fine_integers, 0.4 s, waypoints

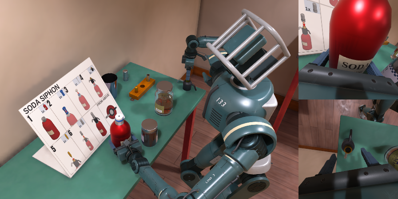R 149 -472 936, 1 0 -100, 22 98 1, 76. L 530 -41 880, 45 -88 -17, -89 -46 0, 93. Base. Camera 425 846 1914, -3 -75 -66, -100 4 0
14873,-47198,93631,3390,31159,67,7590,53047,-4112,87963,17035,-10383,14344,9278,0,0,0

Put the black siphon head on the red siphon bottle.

14818,-47232,86164,3332,31264,-69,7590,53058,-4117,87934,17056,-10389,14319,7600,-12,-6,-2
